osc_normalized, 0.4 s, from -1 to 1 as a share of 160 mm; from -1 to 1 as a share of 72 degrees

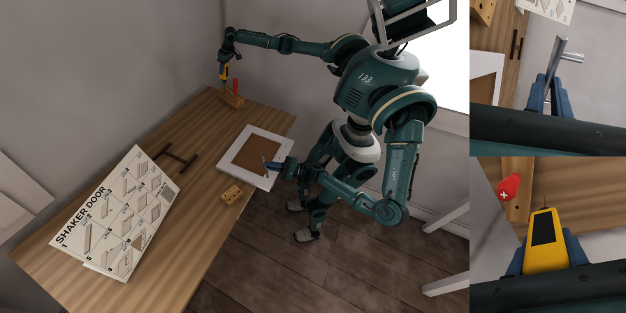R 597 -496 1062, 18 -12 -98, 54 84 0, 42. L 448 149 961, 96 -28 0, 0 0 100, 11. Base. Camera 661 742 1719, -8 -65 -75, -100 9 2

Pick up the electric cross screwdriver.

[-0.096, 0.682, -0.021, 0.001, -0.003, 0.384, 0.42, 0.000, 0.000, 0.000, 0.000, 0.000, 0.000, 0.99, 0.000, 0.000, 0.000]
